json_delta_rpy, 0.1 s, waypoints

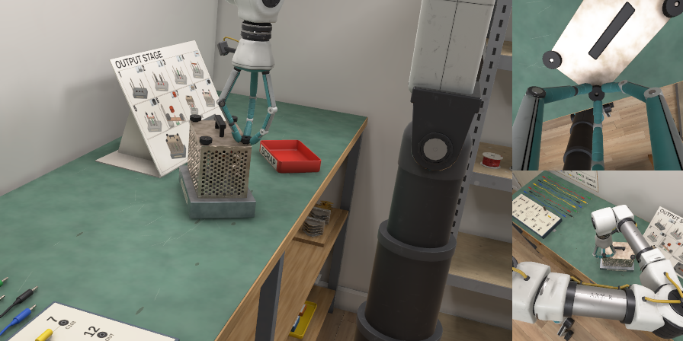R 376 -228 176, 0 0 -100, -76 -65 0, 18, tips 0 -16 198, 13 6 198, -14 9 199. Base. Camera 8 906 560, 27 -89 -36, -94 -32 9

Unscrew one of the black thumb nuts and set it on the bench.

{"arm": {"position": {"x": -3.8, "y": 0.7, "z": 0.6}, "rotation": {"roll": 0.1, "pitch": 0.2, "yaw": 57.8}, "grip": 0.02, "thumb": {"thumb_x": 0.0, "thumb_y": 17.2, "thumb_z": -6.0}, "index": {"index_x": -24.3, "index_y": -10.0, "index_z": -10.0}, "middle": {"middle_x": 25.2, "middle_y": -14.8, "middle_z": -11.0}}, "base": {"forward": 0.0, "left": 0.2, "turn_left": 0.0}}
